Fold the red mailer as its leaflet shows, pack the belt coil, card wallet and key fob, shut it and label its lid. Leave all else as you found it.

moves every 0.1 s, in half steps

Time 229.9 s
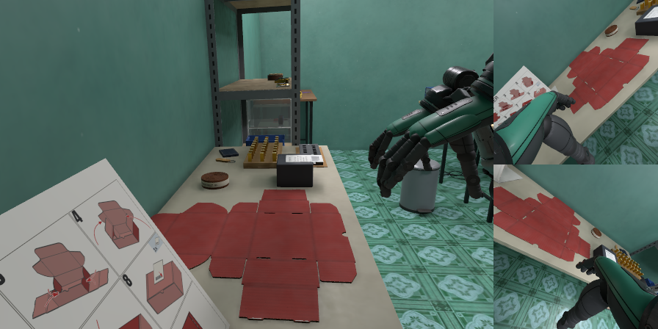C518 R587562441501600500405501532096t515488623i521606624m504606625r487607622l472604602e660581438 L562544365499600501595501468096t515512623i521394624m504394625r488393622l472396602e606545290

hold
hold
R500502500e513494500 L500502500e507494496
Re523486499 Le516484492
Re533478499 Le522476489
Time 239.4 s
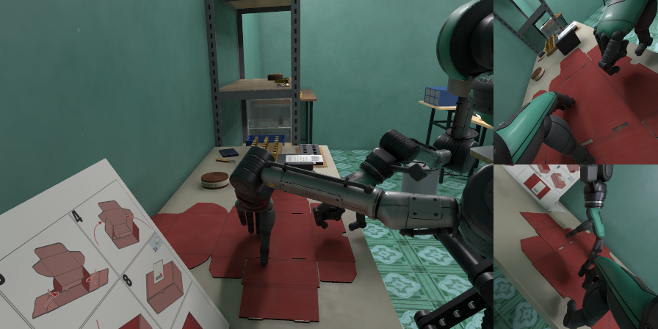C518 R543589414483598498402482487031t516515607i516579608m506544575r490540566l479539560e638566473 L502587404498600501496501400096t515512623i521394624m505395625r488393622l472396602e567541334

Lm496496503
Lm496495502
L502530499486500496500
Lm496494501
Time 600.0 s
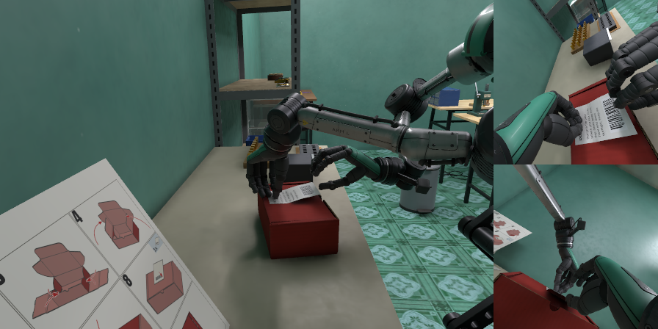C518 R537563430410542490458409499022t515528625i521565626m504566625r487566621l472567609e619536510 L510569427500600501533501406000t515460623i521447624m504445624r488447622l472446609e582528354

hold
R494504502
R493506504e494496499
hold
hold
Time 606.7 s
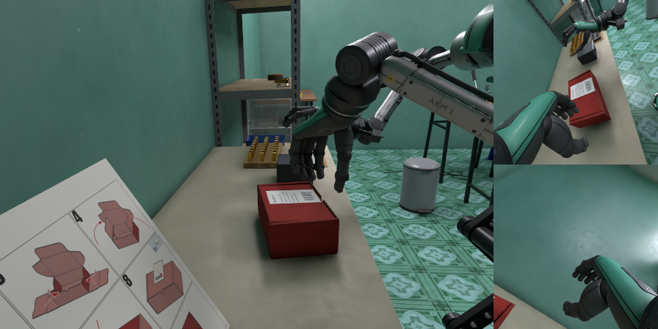C518 R528546472410543490457410499050t515514625i521579626m504579625r487580621l473582609e636510529 L530546387500600500533500406051t515486624i521421625m504420626r488420622l473418610e595532314

hold
hold
hold
hold
hold
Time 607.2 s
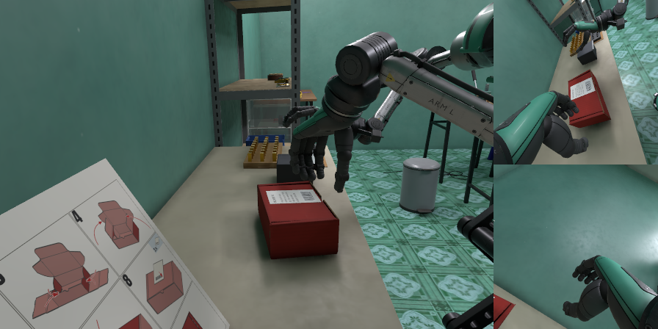C518 R528546472410543490457410499050t515514625i521579626m504579625r487580621l473582609e636510529 L530546387500600500533500406051t515486624i521421625m504420626r488420622l473418610e595532314

done
